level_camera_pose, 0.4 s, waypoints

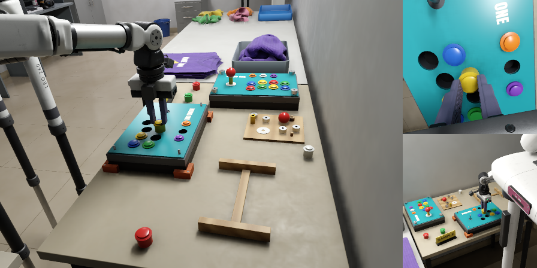R -145 390 726, 0 100 -1, 98 0 -21, 22. Base. Camera 480, -4 52 85, 100 7 0
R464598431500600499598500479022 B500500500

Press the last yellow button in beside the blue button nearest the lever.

R464603431499600499598501479000
